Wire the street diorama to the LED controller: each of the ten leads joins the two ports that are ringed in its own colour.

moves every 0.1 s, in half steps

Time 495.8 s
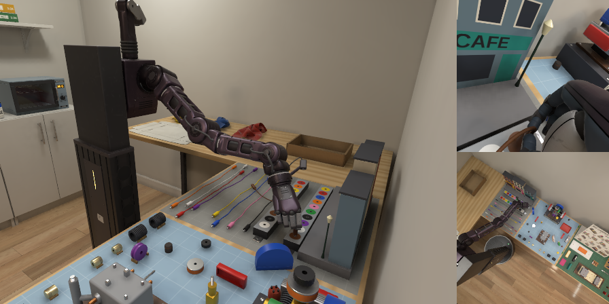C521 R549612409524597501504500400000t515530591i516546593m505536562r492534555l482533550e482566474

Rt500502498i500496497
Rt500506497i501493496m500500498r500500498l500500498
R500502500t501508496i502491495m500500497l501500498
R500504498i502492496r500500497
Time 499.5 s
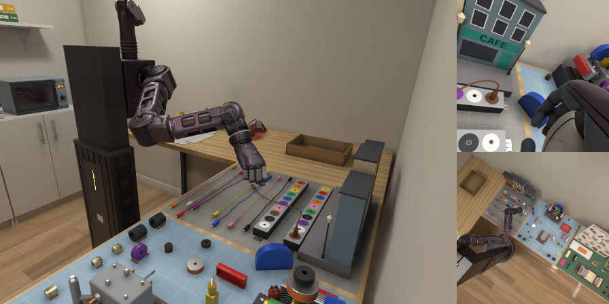C521 R522588426512599505544499410008t514525590i515554592m505536562r492533555l482533550e442560454

R480508563506458494500
R494514554508460492500
R502516548508460490500
R507516546508462490500
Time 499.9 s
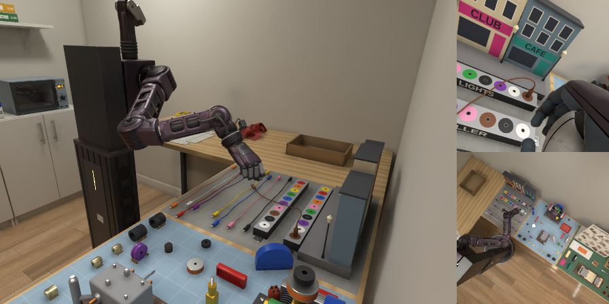C521 R521591437515598514569500427008t514525590i515554592m505536562r492533555l482533550e433563456

R509516546510462490500e492526514
R509516546510462492500e501540520
R509518544510462492500e507542522
R509518544512460492500e509530516
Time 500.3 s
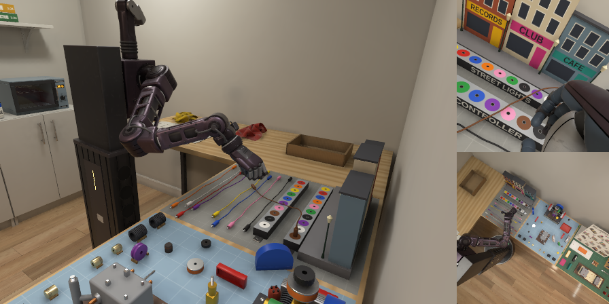C521 R523595447515596525586500449008t514525590i515554592m505536562r492533555l482533550e432570459

R511516544512460494500
R511516544510462496500
R511516544512462496500
R509518544512462496500
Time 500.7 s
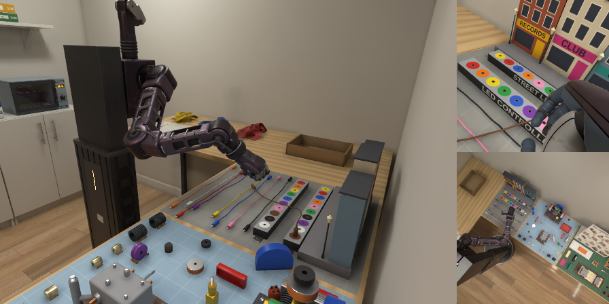C521 R525598455510593536596500472008t514525590i515554592m505536562r492533555l482533550e435573461

R511518544512462496500
R511516546512462498500e530500499
R511516546512462500500e536498499
R511518544512462500500e542502503
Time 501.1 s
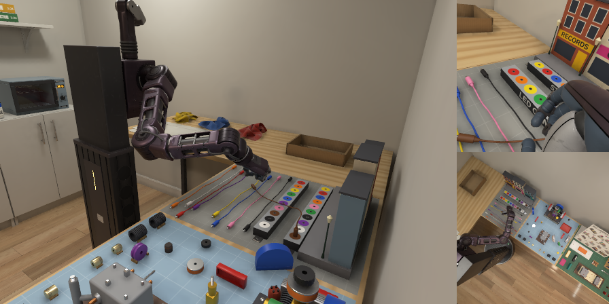C521 R527602465498588547600500503008t514525590i515554592m505536562r492533555l482533550e440573461

R512520548512462500500e546500505
R512526550512462502500e544488499
R512544552510470502500e540492501
R510558548506478502500
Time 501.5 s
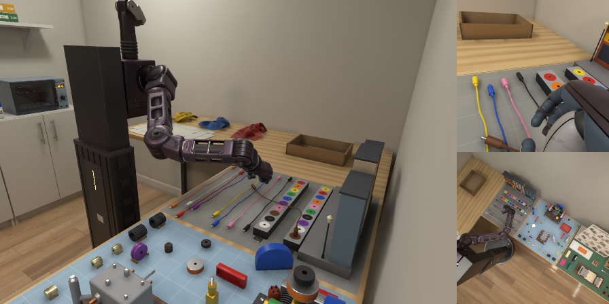C521 R529608474486585551597500526008t514525590i515554592m505536562r492533555l482533550e449572461

R507554540
R505538526500496500500
R502520512
hold
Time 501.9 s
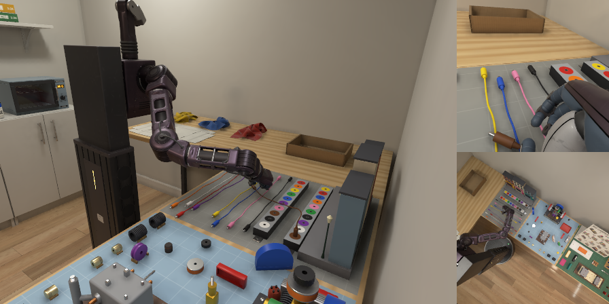C521 R531617480483584552595500532008t514525590i515554592m505536562r492533555l482533550e452576464

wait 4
R500500502
hold
hold
hold
R498504508
R494510516
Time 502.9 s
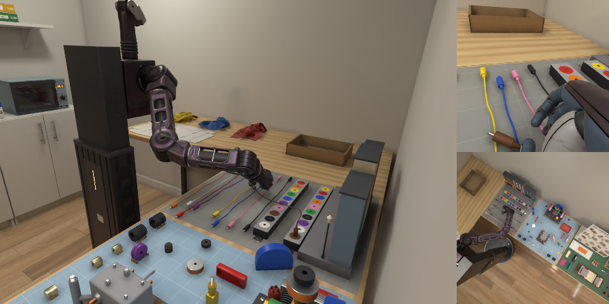C521 R531618480483584552595500531008t514525590i515554592m505536562r492533555l482533550e452576465

R489520526
R485526532
R489528526
R494526516
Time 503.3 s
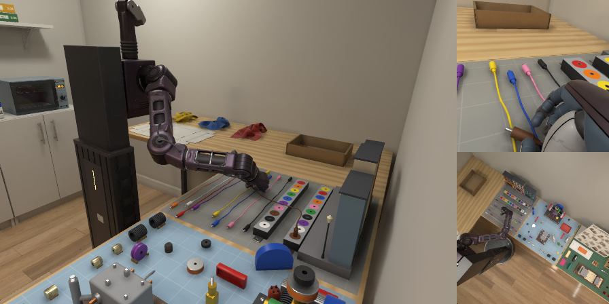C521 R528622485483584551595500531008t514525590i515554592m505536562r492533555l482533550e450580467

R498520506
R500512502
R500506502
Ri499501500
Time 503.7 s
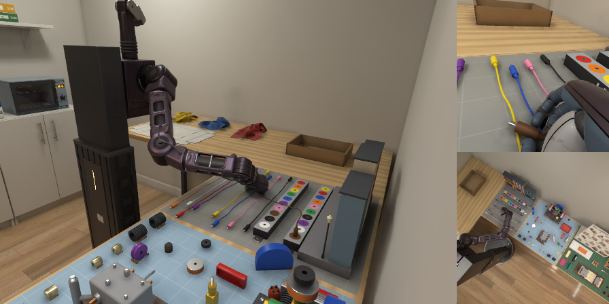C521 R528625486483584552595500531007t514525590i515553591m505536562r492533555l482533550e450581468

Ri499501501l501500500
hold
Ri499502501
hold
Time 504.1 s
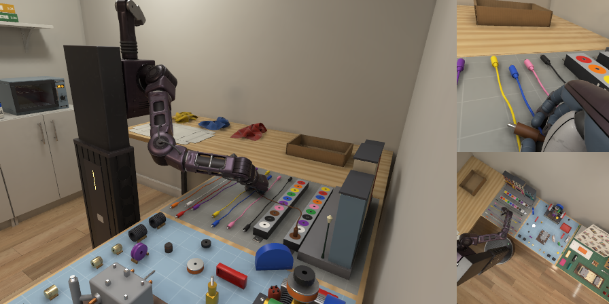C521 R528626486483584552595500531007t514525590i515553591m505536562r492533555l483533550e450581468

Rt500503500i499498501
Rt500505500i500497501
Ri500496501
Ri500501500
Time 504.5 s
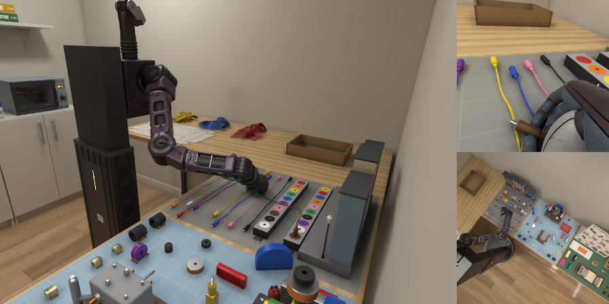C521 R528625486483584552595499531003t514529590i515552591m505536562r492533555l483533550e450581468

Rt500498500i499500500
Rt501501499i501496499r499500499l500500499
Rt501505497i501492498m500500498r500500498l500500498
Rt501509495i502490495m500500497r500500497
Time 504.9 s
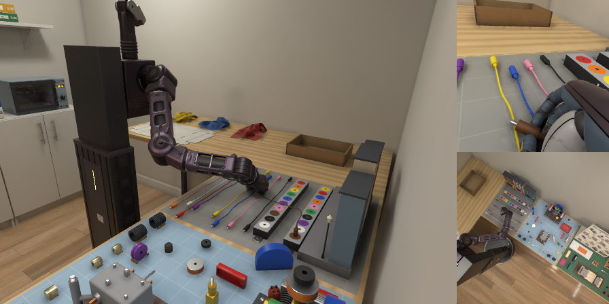C521 R528626486483584552595499531003t515529590i515552591m505536562r492533555l483533550e450581468

Ri501490496l500500498
R494502502m500500497r500500498l500500498
R496498502m500500497r500500498
R496496502t501507497r500500498l501500498
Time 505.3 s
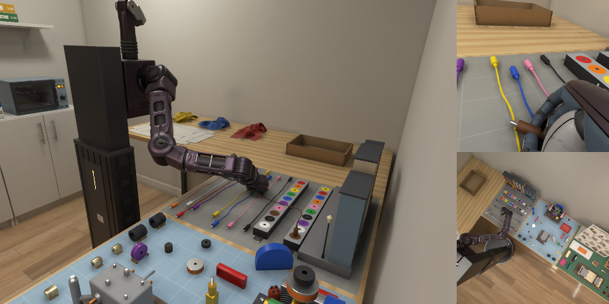C521 R528625486483584551595500531000t515530589i515550591m505536558r492533552l482533547e450581467

R498494502t501508497i502491496m500500497r500500498
R498490502
R500486502i502491495m500500498r500500498l500500498
R500480502
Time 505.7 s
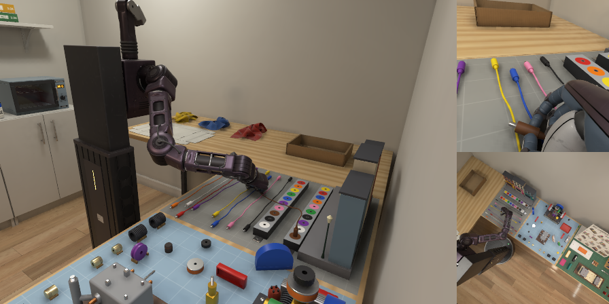C521 R528624486483584552595500531000t515530590i516549591m506536555r492533550l483533545e449580467

R500478502t501509496m500501498
R498484502
Rr499501499l500501499
R500498504
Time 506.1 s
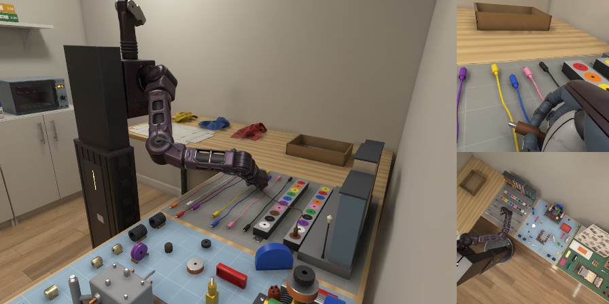C521 R528621486483584551595500531000t514530590i516549591m506537553r492533549l482533544e449579466

hold
hold
Rm500501500r500501499l500501499
hold
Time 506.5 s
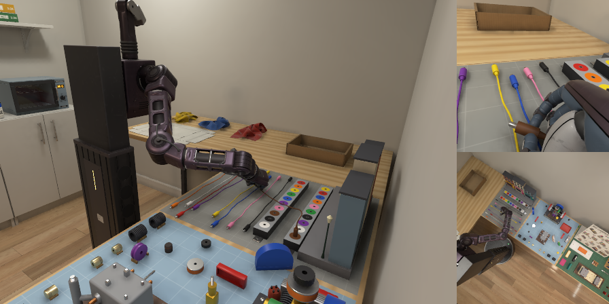C521 R528621486483584552595500531001t514530590i516549591m506537553r491534548l482534543e449579466

hold
hold
Rr500501500
hold
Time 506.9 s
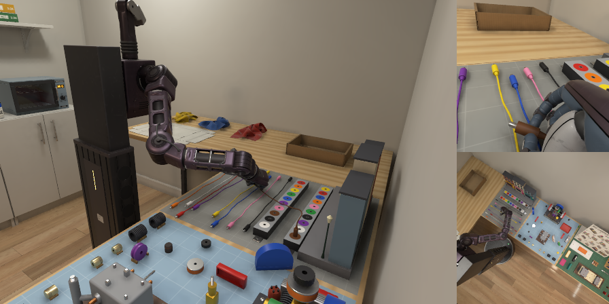C521 R528621486483584552595500531001t514530590i516549591m505538553r492535547l482535543e449579466

hold
hold
hold
hold
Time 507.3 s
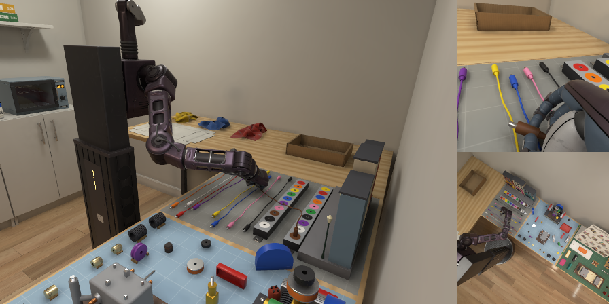C521 R528621486483584552595500531001t514530590i516549591m505538553r492535547l482535543e449579466

hold
hold
hold
hold
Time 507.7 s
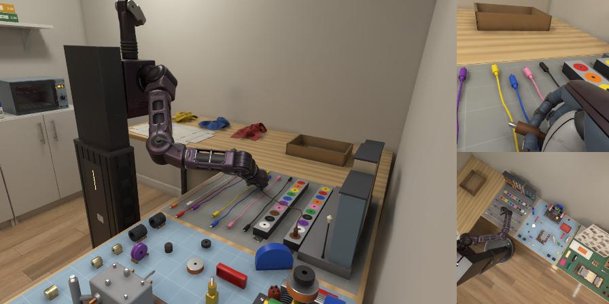C521 R528621486483584552595500531001t514530590i516549591m505538553r492535547l482535543e449579466

R502486494494498498500
R504468486488496496500t502513493i502487493r500501500
R509444474478496491500t502515491i502486491
R511426464472494487500t503516491i503485491
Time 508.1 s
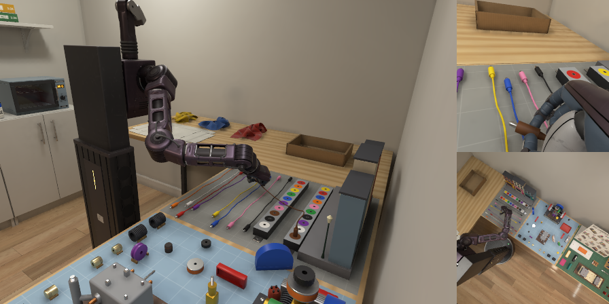C521 R529614482485589544594500533001t514530590i515549591m505538553r492536547l482535543e449575463

R513418458466492485500
R513420456466492487500
R515430454466494485500
R516438452467492483500
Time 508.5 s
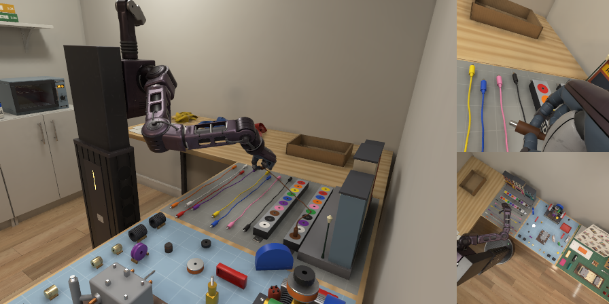C521 R532600473492597523593499538000t515530590i515549591m505538553r492536547l482535543e449564457

R516444450467492483500e508474490
R518450449467494483500e510486496
R518458447467494483500
R518464445467494483500
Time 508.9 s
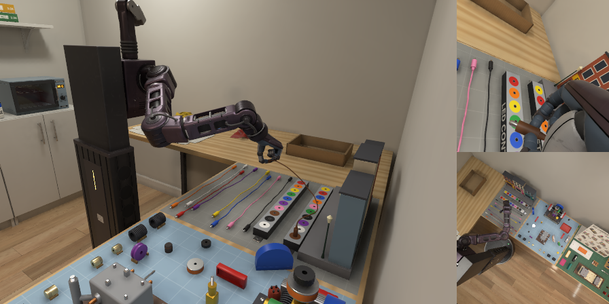C521 R536589461503600499590497543000t515531590i515549591m505538553r492536547l482535543e450560455

R516466442467492481500e506498500
R516468444467492481500e508508504
R516474446467494481500e504510504
R514480450467494481500e504518508
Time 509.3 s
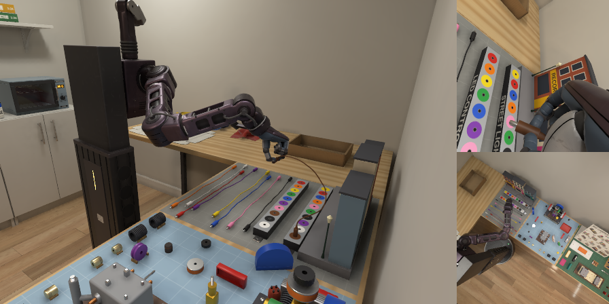C521 R540582447517595476587497549000t515531590i515549591m505538553r492536547l482535543e451560456

R509490456469494479500e500532514
R507500464469494479500e495542520
R503516472469494479500e485546520
R501528480469494477500
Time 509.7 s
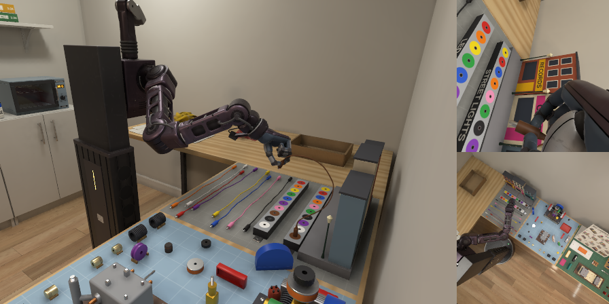C521 R543580437532584456584496554000t515531590i515549591m505538553r492536547l482535543e450568459

R496542490469494477500
R492552498469494477500
R488564504471494477500
R488572506473494477500
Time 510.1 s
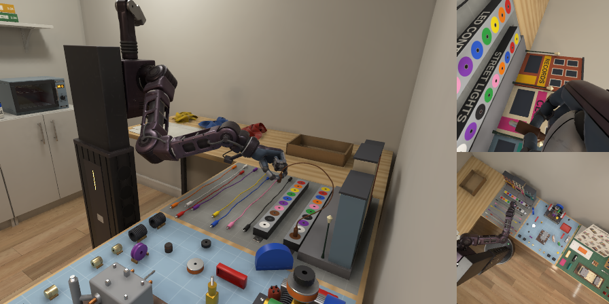C521 R542591434549563439581495559000t515531590i515549591m505538553r492536547l482535543e441579465

R490574506477496479500
R494570502482498485500
R498558500490498492500t501515491
R502546498
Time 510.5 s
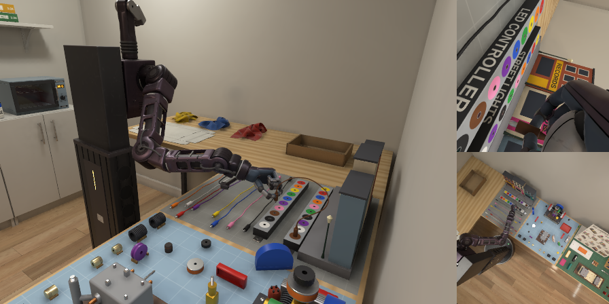C521 R541605434556548433578494562000t515531590i515549591m505538553r492536547l482535543e436586471

R502532498
R502518500
hold
hold
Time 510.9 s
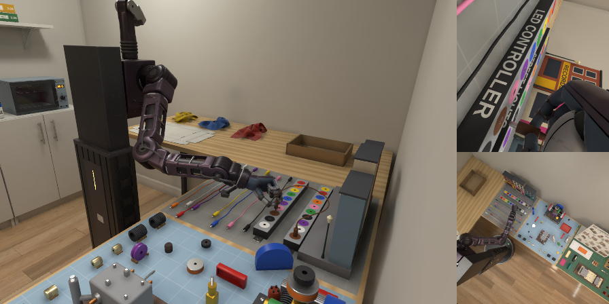C521 R541610433557548433578494562000t514531590i515549591m505538553r492536547l482535543e437586471

hold
R498504502
R496508502
R496506504
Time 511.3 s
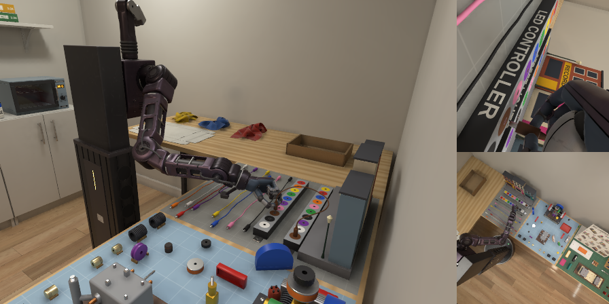C521 R541612433557548433578494562000t514531590i515549591m505538553r492536547l482535543e436586471

R498504504
R500504504
R500504502
R500504502e504504504
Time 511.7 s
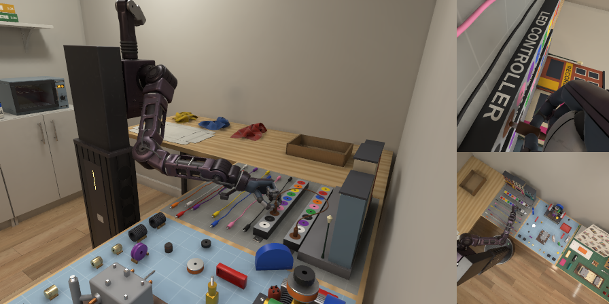C521 R541613433557548433578494562000t514531590i515549591m505538553r492536547l482535543e436586471

R500504502
R498504504
R498506504
hold
